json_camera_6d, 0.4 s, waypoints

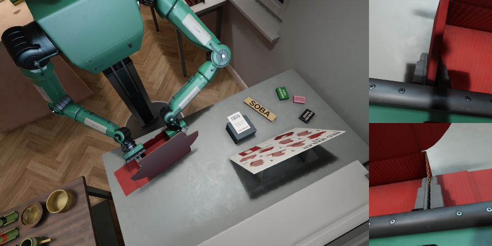R -207 234 1018, 55 83 9, -81 56 -18, 2. L -9 100 1100, 35 67 65, -81 57 -15, 12. Base. Camera 1049, -10 -44 -89
{"right": {"position": [-0.207, 0.234, 1.018], "rotation": [0.199, -0.028, -0.980, -0.811, 0.557, -0.181], "gripper": 0.002}, "left": {"position": [-0.009, 0.100, 1.100], "rotation": [0.473, 0.474, -0.742, -0.809, 0.568, -0.153], "gripper": 0.012}, "base": [0.000, 0.000, 0.000]}

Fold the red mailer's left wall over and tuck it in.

{"right": {"position": [-0.207, 0.239, 1.025], "rotation": [0.192, -0.030, -0.981, -0.816, 0.551, -0.177], "gripper": 0.000}, "left": {"position": [-0.003, 0.103, 1.108], "rotation": [0.463, 0.465, -0.754, -0.803, 0.581, -0.135], "gripper": 0.002}, "base": [0.000, 0.000, 0.000]}
